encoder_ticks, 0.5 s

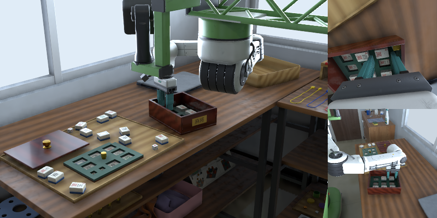R joints 77 87 -97 87 -92 82 -64, 767 -267 54, 0 0 -100, 96 -27 0, 48. Torso joints 306. Base. Camera -253 926 675, 60 -70 -38, -76 -65 -1
2922,3038,942,3034,996,2986,1319,48,306,0,0,2048

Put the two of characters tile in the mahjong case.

2962,3095,982,3217,1037,3024,1443,48,305,0,0,2048
